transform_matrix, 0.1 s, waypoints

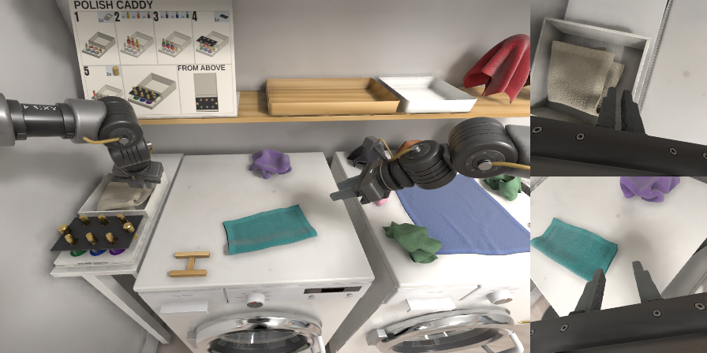R 543 -223 138, 42 53 -73, 78 -62 0, 40. L 653 339 86, 39 27 -88, 5 -96 -27, 9. Base. Head -3 41. Camera 135 -4 557, 75 -4 -66, -5 -100 0
right matrix: 0.457 0.783 0.422 0.543 0.573 -0.622 0.534 -0.223 0.680 -0.002 -0.733 0.138; gripper: 0.040
left matrix: 0.918 0.054 0.393 0.653 -0.058 -0.962 0.267 0.339 0.392 -0.267 -0.880 0.086; gripper: 0.009
base: 0.000 0.000 0.000
head: -0.052 0.721

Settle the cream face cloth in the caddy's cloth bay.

right matrix: 0.455 0.786 0.419 0.543 0.576 -0.618 0.535 -0.223 0.680 -0.002 -0.734 0.137
left matrix: 0.921 0.063 0.385 0.663 -0.034 -0.970 0.241 0.352 0.388 -0.235 -0.891 0.080; gripper: 0.007
head: -0.036 0.709
